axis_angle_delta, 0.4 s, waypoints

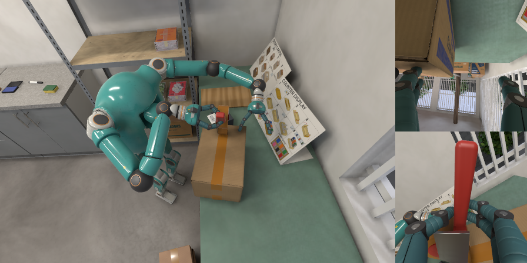R 515 -5 385, 90 36 -24, 23 -87 -43, 16, tips 0 -18 145, 12 16 146, -12 14 146. L 645 146 204, 23 -82 -52, 96 28 -2, 126, tips 0 75 146, 12 -74 147, -12 -74 147. Base. Camera 738 -532 1015, -34 53 -78, 89 45 -9

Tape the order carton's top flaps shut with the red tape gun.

right position: 0.0 0.3 -0.4; rotation: -0.95 0.29 0.14 1.3; gripper: 0.1; thumb: 0.0 2.3 -1.1; index: 0.0 -1.9 -0.8; middle: 0.0 -2.1 -1.0
left position: 0.0 0.1 -1.1; rotation: 0.95 -0.28 0.15 0.7; thumb: 0.0 0.1 0.0; index: 0.0 0.1 0.0; middle: 0.0 0.0 0.0
base: 0.0 0.0 0.0
